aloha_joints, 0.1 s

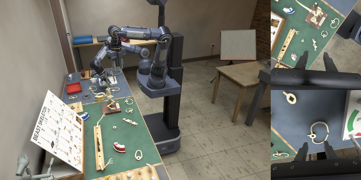R joints 6 66 44 77 -40 86 59, 444 -24 80, -44 6 -90, -15 -99 1, 44. L joints 53 8 55 74 -28 100 -66, 399 371 393, 0 1 -100, -89 -45 -1, 42. Torso joints 487. Base. Camera 522 1422 849, -18 -84 -51, -97 24 -5
[0.922, 0.142, 0.965, 1.297, -0.484, 1.750, -1.156, 0.38, 0.107, 1.152, 0.769, 1.351, -0.705, 1.496, 1.026, 0.40, 0.487, 0.000, 0.000, 0.000]

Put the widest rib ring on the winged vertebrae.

[0.924, 0.141, 0.965, 1.300, -0.482, 1.748, -1.157, 0.38, 0.107, 1.194, 0.759, 1.345, -0.711, 1.450, 1.055, 0.40, 0.488, 0.000, 0.000, 0.000]
